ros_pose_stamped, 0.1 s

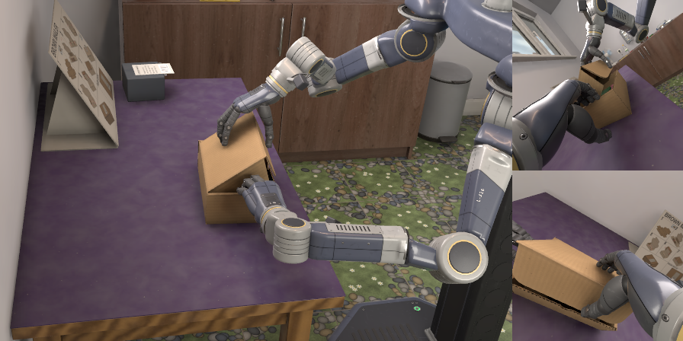R 515 -123 123, 11 17 -98, 99 -9 9, 89, tips 15 -7 123, 21 96 126, 4 98 125, -12 97 121, -28 97 106. L 521 67 61, 5 -65 -76, -3 76 -65, 67, tips 15 -5 124, 21 -86 125, 4 -89 125, -12 -88 122, -27 -90 109. Base. Camera 860 1230 876, -23 -83 -51, -97 23 7
right_pose: {position: {x: 0.5152, y: -0.1226, z: 0.1235}, orientation: {x: -0.731, y: -0.675, z: -0.096, w: 0.025}}
right_gripper: {position: 0.0888}
right_thumb: {thumb_x: 0.0150, thumb_y: -0.0067, thumb_z: 0.1235}
right_index: {index_x: 0.0211, index_y: 0.0964, index_z: 0.1255}
right_middle: {middle_x: 0.0039, middle_y: 0.0979, middle_z: 0.1250}
right_ring: {ring_x: -0.0123, ring_y: 0.0973, ring_z: 0.1214}
right_little: {little_x: -0.0280, little_y: 0.0972, little_z: 0.1061}
left_pose: {position: {x: 0.5212, y: 0.0672, z: 0.0613}, orientation: {x: -0.024, y: 0.937, z: -0.347, w: 0.017}}
left_gripper: {position: 0.0674}
left_thumb: {thumb_x: 0.0151, thumb_y: -0.0054, thumb_z: 0.1242}
left_index: {index_x: 0.0210, index_y: -0.0864, index_z: 0.1253}
left_middle: {middle_x: 0.0037, middle_y: -0.0893, middle_z: 0.1254}
left_ring: {ring_x: -0.0123, ring_y: -0.0877, ring_z: 0.1218}
left_little: {little_x: -0.0274, little_y: -0.0903, little_z: 0.1088}
base: {forward: 0.0000, left: 0.0000, turn_left: 0.000}

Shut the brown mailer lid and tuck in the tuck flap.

right_pose: {position: {x: 0.5202, y: -0.1225, z: 0.1187}, orientation: {x: -0.732, y: -0.675, z: -0.096, w: 0.027}}
right_gripper: {position: 0.0729}
right_thumb: {thumb_x: 0.0150, thumb_y: 0.0013, thumb_z: 0.1254}
right_index: {index_x: 0.0210, index_y: 0.0964, index_z: 0.1258}
right_middle: {middle_x: 0.0037, middle_y: 0.0950, middle_z: 0.1259}
right_ring: {ring_x: -0.0123, ring_y: 0.0968, ring_z: 0.1215}
right_little: {little_x: -0.0281, little_y: 0.0966, little_z: 0.1067}
left_pose: {position: {x: 0.5215, y: 0.0672, z: 0.0466}, orientation: {x: -0.027, y: 0.945, z: -0.325, w: 0.010}}
left_gripper: {position: 0.0523}
left_thumb: {thumb_x: 0.0152, thumb_y: -0.0061, thumb_z: 0.1242}
left_index: {index_x: 0.0220, index_y: -0.0834, index_z: 0.1255}
left_middle: {middle_x: 0.0042, middle_y: -0.0618, middle_z: 0.1194}
left_ring: {ring_x: -0.0123, ring_y: -0.0875, ring_z: 0.1218}
left_little: {little_x: -0.0275, little_y: -0.0902, little_z: 0.1089}
